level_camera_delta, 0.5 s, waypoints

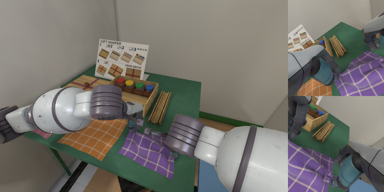R 133 503 327, 0 100 -1, 41 1 91, 45, tips 21 25 153, 30 90 154, 6 90 154. L -33 465 390, 0 100 0, -37 0 -93, 0, tips 21 -52 151, 30 -68 154, 6 -66 153. Base. Camera 1376, 1 60 80, 100 -1 0

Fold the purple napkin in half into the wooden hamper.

R490532505500502500499t500500500i500500500m500500500 L500500500t503479491i499516493m501505498 B500500500
